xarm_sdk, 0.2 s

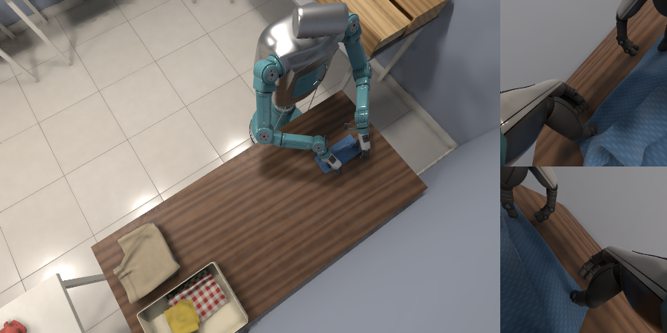R 572 -115 20, 21 4 -98, 95 23 21, 34, tips 15 23 124, 21 72 126, 4 73 125. L 582 73 21, 20 -6 -98, -94 25 -21, 35, tips 15 -23 124, 21 -72 125, 4 -73 125. Base. Camera 657 -747 1487, -24 17 -96, 57 82 0
right.set_servo_cartesian([571.7, -114.6, 20.3, 167.7, 0.3, 103.4])
right.set_gripper_position(303)
right.move_thumb(15.3, 23.3, 123.6)
right.move_index(20.9, 72.3, 125.6)
right.move_middle(3.9, 72.7, 124.9)
left.set_servo_cartesian([581.7, 72.9, 20.6, -167.9, -0.4, -105.0])
left.set_gripper_position(306)
left.move_thumb(14.7, -23.0, 124.3)
left.move_index(21.2, -72.4, 125.3)
left.move_middle(4.0, -72.6, 125.2)
base.move(0.0, 0.0, 0.0)

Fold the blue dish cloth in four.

right.set_servo_cartesian([571.4, -114.6, 19.4, 167.7, 0.3, 103.4])
right.set_gripper_position(334)
right.move_thumb(15.2, 19.8, 124.4)
right.move_index(20.8, 72.3, 125.6)
right.move_middle(3.5, 73.2, 124.7)
left.set_servo_cartesian([581.2, 73.1, 17.9, -168.0, -0.4, -104.9])
left.set_gripper_position(343)
left.move_thumb(15.2, -19.3, 124.8)
left.move_index(21.3, -72.6, 125.5)
left.move_middle(4.5, -72.1, 126.0)
base.move(-5.6, 0.0, 0.0)
